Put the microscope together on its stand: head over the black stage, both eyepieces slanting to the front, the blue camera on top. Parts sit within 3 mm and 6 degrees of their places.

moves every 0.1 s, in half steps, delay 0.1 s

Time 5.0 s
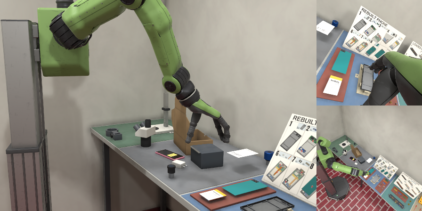C512 R539581508500600500598500521096t515488623i521606624m504606625r487607622e486471478

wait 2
Ri501500500r500489501
Ri502500500m501500500r500458494
Rm502500500r502436467
Rm502500500r503448447
Ri501500500r502476456
Rr501496478
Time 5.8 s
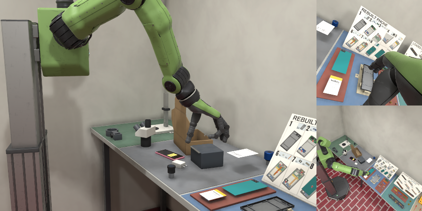C512 R539581508500600500598500521096t515488623i523606624m506606625r490540575e486471478

Rr500499493
Rt500501500i500499500m500499500r500500495
R509494491498502496500t500509501i500488501m500491500
R525484477495506489500t500511501i500485501m500488500
R543470459492510481500t500515501i500487500m500488500
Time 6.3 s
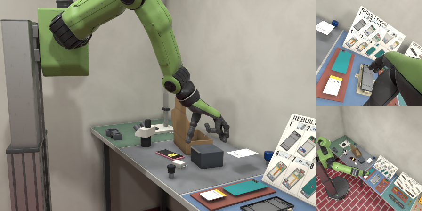C512 R541580506503600499598497519086t515495624i524595626m506599625r490540566e485471477

R555458442489514473500t500505500i500496500m500490500
R558452428487516470500t500506500i500498500m500495500
R555448424487518470500i500498500m500499500
R549446421487520470500t500508500i500495500m500499500r500500498
R543446418485522472500t500501500i500499500r500500499
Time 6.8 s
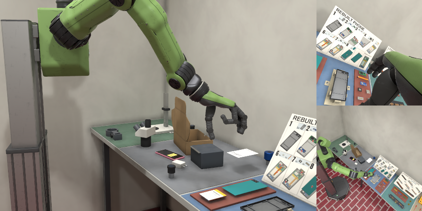C512 R555569490524596488597476508070t515504624i523589625m506591625r490540566e478472469

R538446416485522472500i500501500
R532444413485524474500r500500501
R522446412485526476500
R516446409485526476500
R508448408484528478500
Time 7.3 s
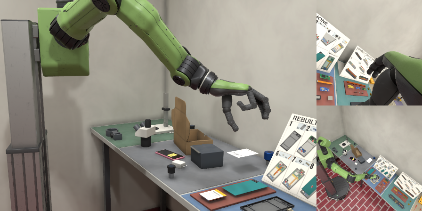C512 R564555467541586469589455493069t515505624i524589625m506589625r490540566e470476462

R503450406486530480500
R495454405486530480500
R488454406486532482500
R480460407486534484500
R472464408487534487500
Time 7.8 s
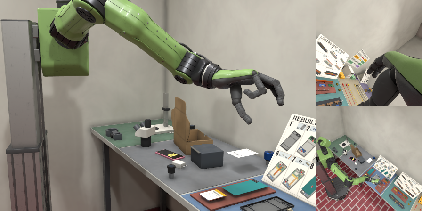C512 R563543441543573447576439477069t515505624i524589625m506589625r490540566e462483457

R466470410489534489500
R460476411491536489500
R453482416491538491500
R448488422491538493500
R444494425492538495500
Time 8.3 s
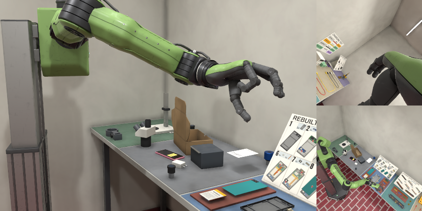C512 R552536418530565430559430461069t515505624i524589625m506589625r490540566e455492453

R439502431496538498500
R433508436498538500500
R430514442500540502500
R429520450500538502500
R428526458502538504500
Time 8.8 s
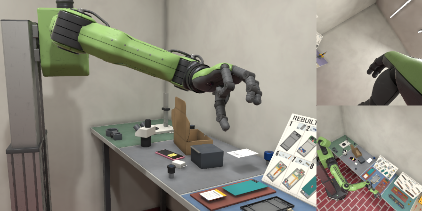C512 R535538400504563422542429444069t515505624i524589625m506589625r490540566e451503452

R429530466503538506500
R429536472507538507500
R428540480509538509500
R431544488509536509500
R438544497509532509500
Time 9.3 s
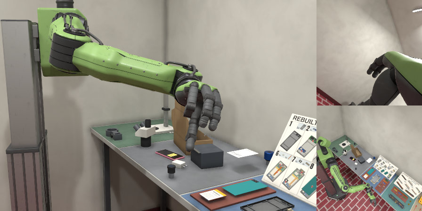C512 R516547393476567429525434429069t515505624i524589625m506589625r490540566e449514453

R443542502511530509500
R455534505509524509500
R467526506507518507500
R479516506506510505500
hold
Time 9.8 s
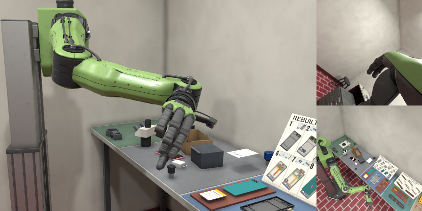C512 R503557394457569442513442420069t515505624i524589625m506589625r490540566e449521455

hold
R500498500500500500500
hold
B500500502
B500500506
B500500513
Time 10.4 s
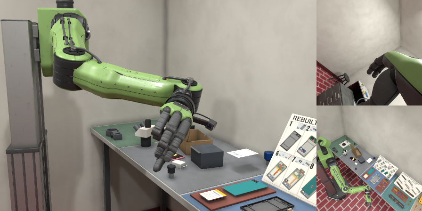C512 R504557395456569443513442419069t515505624i524589625m506589625r490540566e449521455

B500500521
B500500529
R502498504 B500500535
B500500541
B500500546
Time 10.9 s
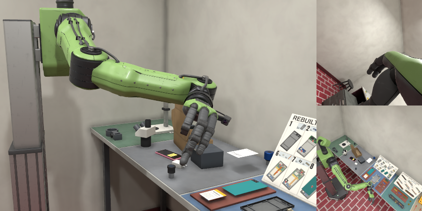C512 R525557409464569438523442422069t515505624i524589625m506589625r490540566e461521461

B500500553
R502500502 B500500558
B500500563
B500500568
B500500573
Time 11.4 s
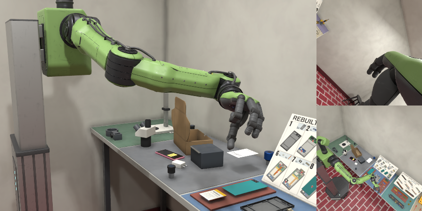C512 R554557436477570432538442428069t515505624i524589625m506589625r490540566e483521476

B500500577
B500500580
B500500582
R500498502 B500500585
R500498502500498500500 B500500587
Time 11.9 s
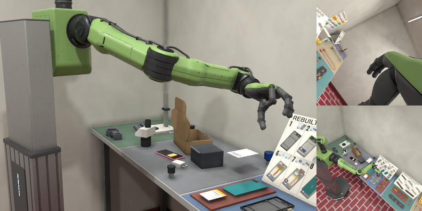C512 R586557485497570428557442442069t515505624i524589625m506589625r490540566e507521503

B500500589
B500500589
R498500502500500500500 B500500590
B500500590
B500500589
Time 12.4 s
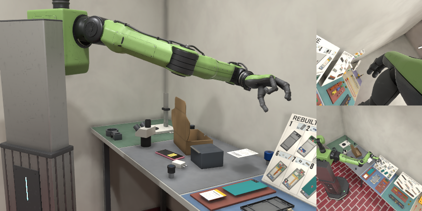C512 R604557548520570431573442463069t515505624i524589625m506589625r490540566e523521540

R500498500 B500500587
B500500585
B500500582
B500500580
B500500577
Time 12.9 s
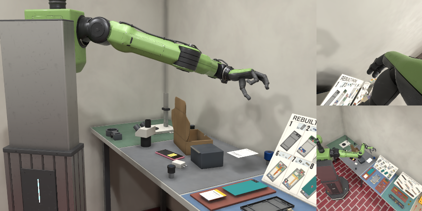C512 R601557615541569441581442489069t515505624i524589625m506589625r490540566e527521578

B500500573
B500500568
R500500498 B500500562
B500500557
B500500552
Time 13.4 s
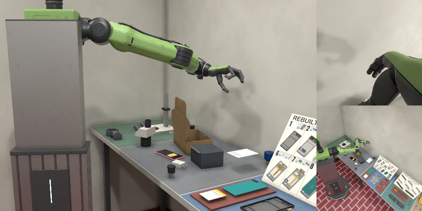C512 R587557656553569451581442506069t515505624i524589625m506589625r490540566e522521608

B500500547
B500500540
R500500498 B500500533
B500500527
B500500520
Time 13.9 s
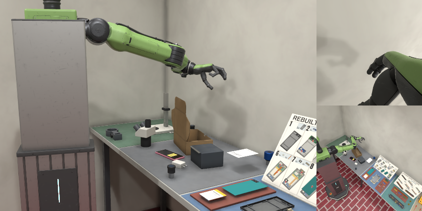C512 R574557681559569459580442517069t515505624i524589625m506589625r490540566e516521624

B500500513
R500500498500502500500 B500500506
B501500507
B502500516
B503500531
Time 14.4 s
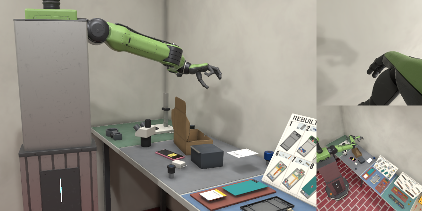C512 R570557687560570461579442520069t515505624i524589625m506589625r490540566e514521629

B505500545
R495498506500498500500 B506500557
B507500566
R496498502 B508501573
B509501577
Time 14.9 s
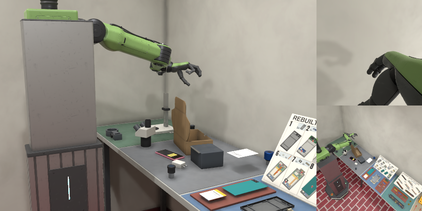C512 R541557723567570475573442536069t515505624i524589625m506589625r490540566e498521654

B509501579
B508501578
B508501574
B507501567
B507500558
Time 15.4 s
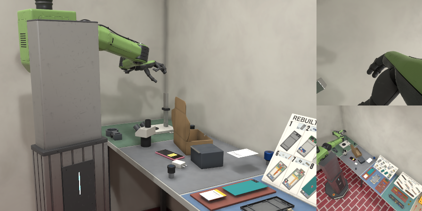C512 R489557761572569495560442556069t515505624i524589625m506589625r490540566e471521680

B505500547
R502500498 B504500534
R504500498 B502500520
hold
R504500498500500500500
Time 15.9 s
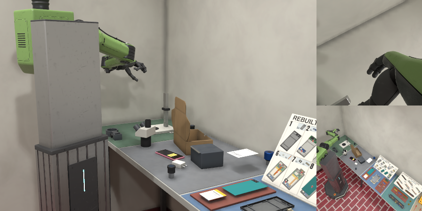C512 R472557769572569501554442561069t515505624i524589625m506589625r490540566e458521689

hold
hold
hold
R499522490498504504500
R502548478493510509500
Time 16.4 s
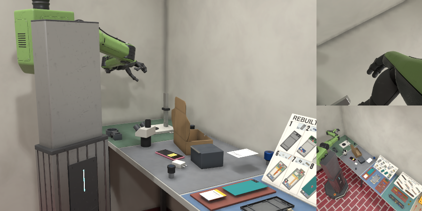C512 R473560767571571499557444560069t515505624i524589625m506589625r490540566e458522689

R502576464490516513500
R497590457488520517500
R487598452486520517500
R480598449484518516500
R472596448484518516500
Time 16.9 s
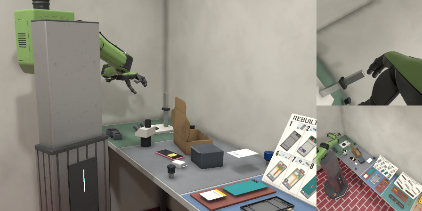C512 R470582757560578481572458556069t515505624i524589625m506589625r490540566e453536685

R466594448484516516500
R458590447484516516500
R452586446482514516500
R446582446482514514500
R442578443482512514500
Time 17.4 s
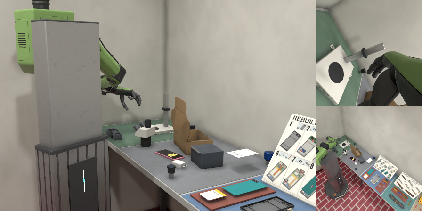C512 R459605742545581462584477550069t515505624i524589625m506589625r490540566e443549682

R436574444482510514500
R434570444480510514500
R435560448483510512500
R441550455485508510500
R454538465489504509500
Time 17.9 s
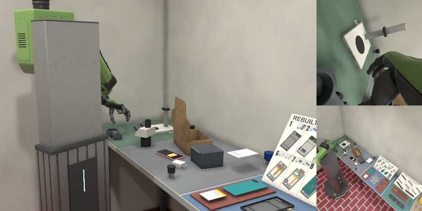C512 R442621728532578446589494545069t515505624i524589625m506589625r490540566e431558678

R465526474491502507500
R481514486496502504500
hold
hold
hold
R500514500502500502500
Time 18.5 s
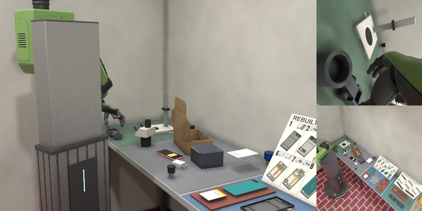C512 R437625724529577443590498544069t515505624i524589625m506589625r490540566e427560677

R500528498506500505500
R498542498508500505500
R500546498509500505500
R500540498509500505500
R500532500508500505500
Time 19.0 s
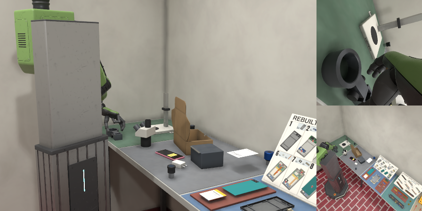C512 R437634724526581447590499543069t515505624i524589625m506589625r490540566e426561676

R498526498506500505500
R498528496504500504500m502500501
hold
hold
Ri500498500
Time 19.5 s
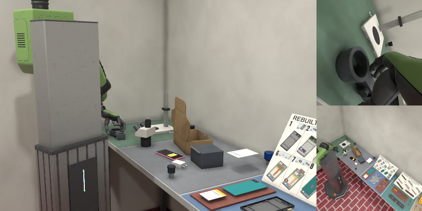C512 R438636724526583451590497544069t515505624i524590625m503589624r490540566e427562675

Ri500498501m503499503
R496524500m504500503
R496516500496502504500
R496504502492502501500m505500503
R496488504490500501500
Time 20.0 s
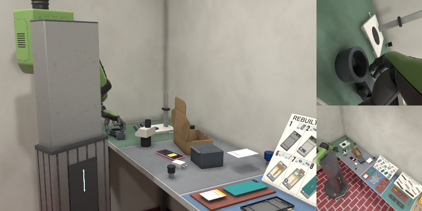C512 R438635724526583451590497544069t515505624i525589626m505589625r490540566e427562675

R496472504488500499500m504500501
R496462504490502497500m501500499
R496460504492502497500i500501499m499500498
R496470504494500497500m498500498
R498478502494500497500m498500499
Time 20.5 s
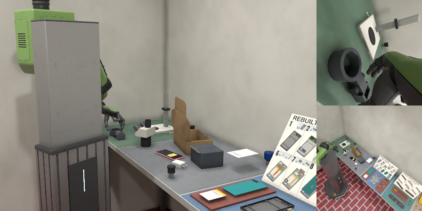C512 R437627725529578444590498543068t515505624i524588625m508589625r490540566e427560677

R500488500
hold
hold
hold
R512512501500502500500
R524526501502504500500
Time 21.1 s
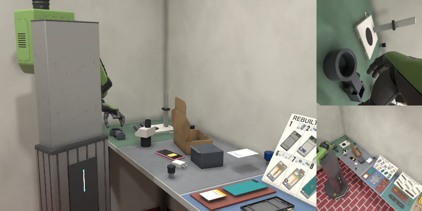C512 R438626725529577443590499543069t515505624i524589625m506589625r490540566e427560678

R526538499506506501500
R520546498508504503500
R512544499509502505500
R504536498508500505500
R500526498508500503500
